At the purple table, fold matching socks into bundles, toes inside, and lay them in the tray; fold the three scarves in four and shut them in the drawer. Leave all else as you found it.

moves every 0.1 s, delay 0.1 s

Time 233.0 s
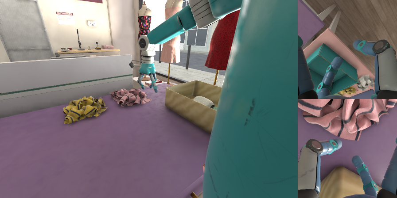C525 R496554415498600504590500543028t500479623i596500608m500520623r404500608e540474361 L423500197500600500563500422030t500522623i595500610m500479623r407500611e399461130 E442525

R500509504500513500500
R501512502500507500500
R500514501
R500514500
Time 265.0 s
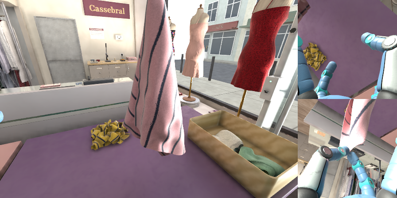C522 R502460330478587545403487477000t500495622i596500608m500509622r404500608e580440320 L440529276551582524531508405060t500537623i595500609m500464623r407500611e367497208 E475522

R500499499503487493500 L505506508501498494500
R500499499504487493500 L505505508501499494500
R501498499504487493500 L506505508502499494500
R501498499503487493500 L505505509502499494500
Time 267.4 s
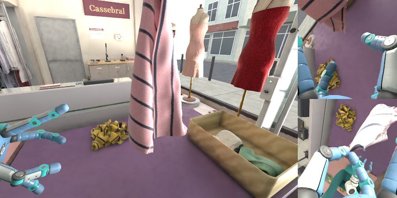C522 R502461330478587545488543411000t500495622i596500608m500509622r404500608e579441320 L453544299581542540544500410060t500537623i595500609m500464623r407500611e385525210 E475522

hold
hold
hold
hold
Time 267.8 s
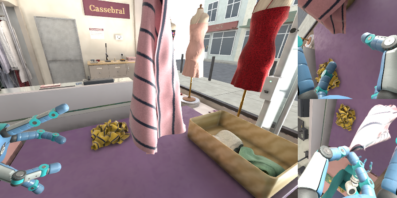C522 R502461330478587545488543411000t500495622i596500608m500509622r404500608e579441320 L453544299581542540544500410060t500537623i595500609m500464623r407500611e385525210 E475522

hold
hold
hold
hold
hold
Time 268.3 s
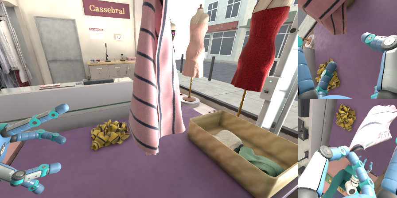C522 R502461330478587545487543411000t500495622i596500608m500509622r404500608e579441320 L453544299581542540544500410060t500537623i595500609m500464623r407500611e385525210 E475522

hold
hold
hold
hold
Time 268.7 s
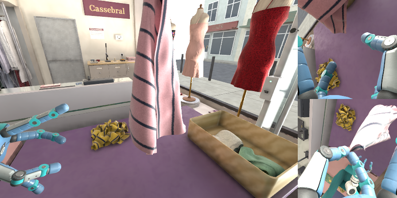C522 R502461330478587545487543411000t500495622i596500608m500509622r404500608e579441320 L453544299581542540544500410060t500537623i595500609m500464623r407500611e385525210 E475522

hold
hold
hold
hold
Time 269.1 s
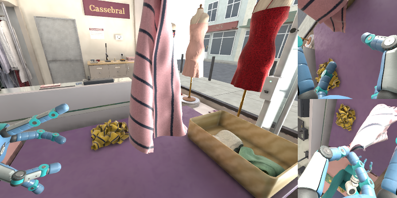C522 R502461330478587545487543411000t500495622i596500608m500509622r404500608e579441320 L453544299581542540544500410060t500537623i595500609m500464623r407500611e385525210 E475522

hold
hold
hold
hold
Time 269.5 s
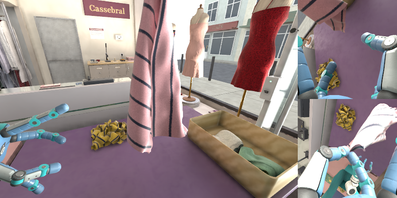C522 R502461330478587545487543411000t500495622i596500608m500509622r404500608e579441320 L453544299581542540544500410060t500537623i595500609m500464623r407500611e385525210 E475522

hold
hold
hold
hold
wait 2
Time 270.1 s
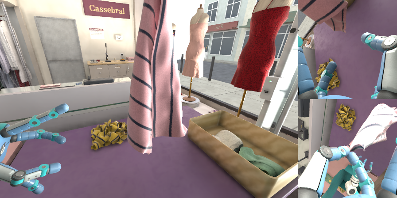C522 R502461330478587545487543411000t500495622i596500608m500509622r404500608e579441320 L453544299581542540544500410060t500537623i595500609m500464623r407500611e385525210 E475522

hold
hold
hold
hold
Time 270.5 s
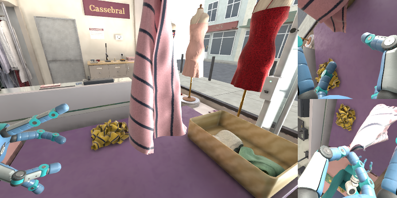C522 R502461330478587545487543411000t500495622i596500608m500509622r404500608e579441320 L453544299581542540544500410060t500537623i595500609m500464623r407500611e385525210 E475522

hold
hold
hold
hold
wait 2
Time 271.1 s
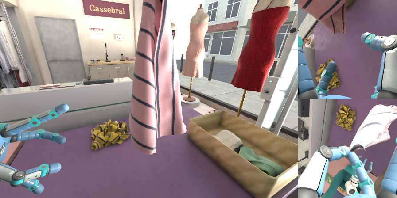C522 R502461330478587545487543411000t500495622i596500608m500509622r404500608e579441320 L453544299581542540544500410060t500537623i595500609m500464623r407500611e385525210 E475522

hold
hold
hold
hold
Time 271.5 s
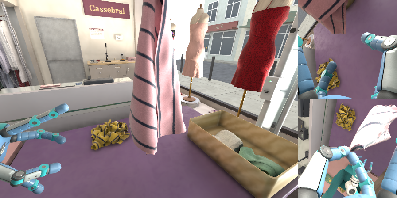C522 R502461330478587545487543411000t500495622i596500608m500509622r404500608e579441320 L453544299581542540544500410060t500537623i595500609m500464623r407500611e385525210 E475522

hold
hold
hold
hold
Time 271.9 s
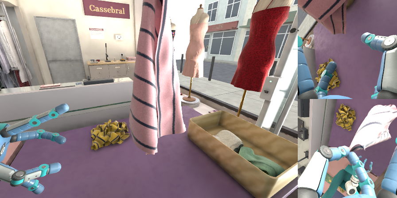C522 R502461330478587545487543411000t500495622i596500608m500509622r404500608e579441320 L453544299581542540544500410060t500537623i595500609m500464623r407500611e385525210 E475522

hold
hold
hold
hold
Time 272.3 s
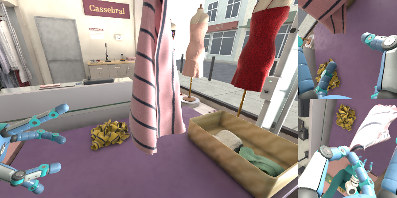C522 R502461330478587545487543411000t500495622i596500608m500509622r404500608e579441320 L453544299581542540544500410060t500537623i595500609m500464623r407500611e385525210 E475522

hold
hold
hold
hold
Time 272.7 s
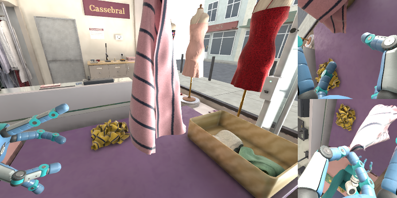C522 R502461330478587545487543411000t500495622i596500608m500509622r404500608e579441320 L453544299581542540544500410060t500537623i595500609m500464623r407500611e385525210 E475522

hold
hold
hold
hold
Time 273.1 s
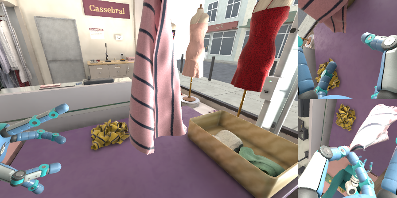C522 R502461330478587545487543411000t500495622i596500608m500509622r404500608e579441320 L453544299581542540544500410060t500537623i595500609m500464623r407500611e385525210 E475522

hold
hold
hold
hold
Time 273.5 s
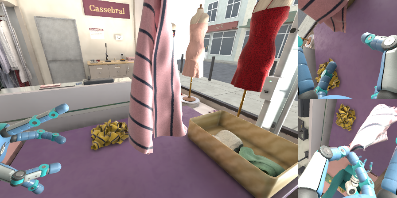C522 R502461330478587545487543411000t500495622i596500608m500509622r404500608e579441320 L453544299581542540544500410060t500537623i595500609m500464623r407500611e385525210 E475522

hold
hold
hold
hold
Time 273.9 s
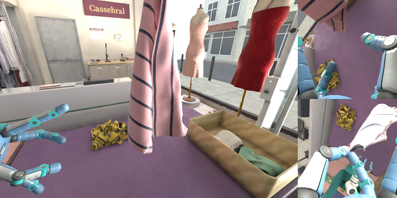C522 R502461330478587545487543411000t500495622i596500608m500509622r404500608e579441320 L453544299581542540544500410060t500537623i595500609m500464623r407500611e385525210 E475522

hold
hold
R500498499500503501500e502494497 L502499500501500498500
R500498499499506503500e504492496 L504500500501499497500
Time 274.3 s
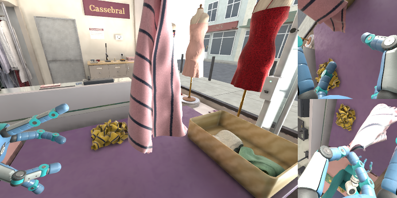C522 R502461330478587545487543411000t500495622i596500608m500509622r404500608e579441320 L453544299581542540544500410060t500537623i595500609m500464623r407500611e385525210 E475522

R501498499498507504500 L504501500501498498500
R501499499498507504500e503495497 L504502500502499498500
R501499499498507503500 L505502500502499497500
R500498498499507503500 L504501500502498497500
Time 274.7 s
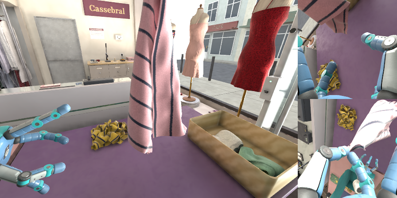C522 R502461330478587545476540411000t500495622i596500608m500509622r404500608e581438319 L455545300582538542545501411060t500537623i595500609m500464623r407500611e387527209 E475522

R500499499499506504500 L504501500502498498500
R501499499498506504500 L504501500501499498500
R501498499498507503500 L504501501501499497500
R500498499499507503500 L504501501502498497500
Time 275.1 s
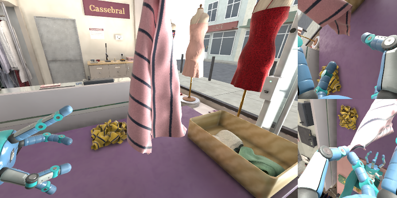C522 R502460330478587545466536413000t500495622i596500608m500509622r404500608e581437319 L457546300583534545547501412060t500537623i595500609m500464623r407500611e389530208 E475522

R500499499499507504500 L504502500502498497500
R501499499498507504500 L504501499502499498500
R501498499498507503500 L504501500502499498500
R500498499498507503500 L504501500501498497500
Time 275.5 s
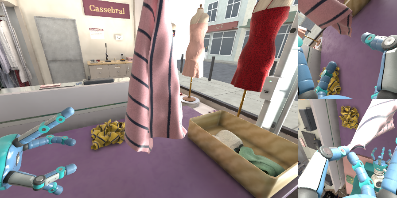C522 R502460330478587545454532417000t500495622i596500608m500509622r404500608e581437319 L458547301583530547549501413060t500537623i595500609m500464623r407500611e391532207 E475522

R500499499499506504500 L504501500501498497500
R500499499499506504500 L504501500502499498500
R501499499498507503500 L504501501502499498500
R500498499498507503500 L504501501501498497500
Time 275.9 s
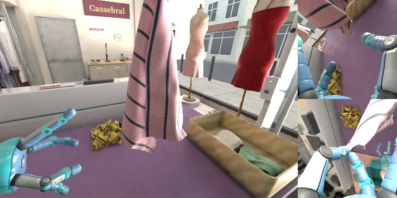C522 R502460330478586545445527421000t500495622i596500608m500509622r404500608e581437319 L460548301583525550551501414060t500537623i595500609m500464623r407500611e394535205 E475522

R500498499499507504500 L504502500501498497500
R501499499499507504500 L504502500502499497500
R501499499498507503500 L505501500502499498500
R500499499498507503500 L505501500502499498500
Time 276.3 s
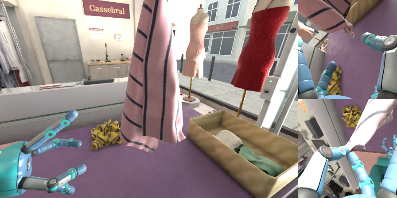C522 R502460330478586545435522427000t500495622i596500608m500509622r404500608e581437319 L461549302583520552553501415060t500537623i595500609m500464623r407500611e397537204 E475522

R500498499498506504500 L504501500502498497500
R500498499499506504500 L503501500501498497500
R501499499499507503500 L504501500501499498500
R501499499498507503500 L504501500502499498500
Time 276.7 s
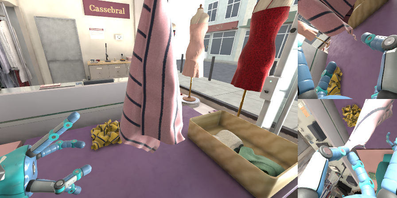C522 R502460330478587545427516433000t500495622i596500608m500509622r404500608e581437319 L463550302582516555555500417060t500537623i595500609m500464623r407500611e400540203 E475522

R500499499498507504500 L504501500502498497500
R500498499498507504500 L504501500502498497500
R501498499499507503500 L504502500502499497500
R500498499499506503500 L504501501501499498500
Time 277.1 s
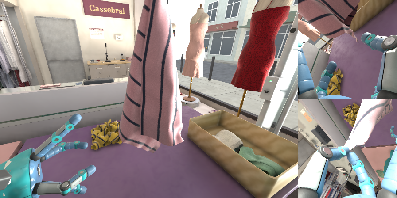C522 R502460330478587545420510441000t500495622i596500608m500509622r404500608e581437319 L465551303581511557557500418060t500537623i595500609m500464623r407500611e404542202 E475522

R500499499499503502500 L503500500501499499500
hold
hold
hold
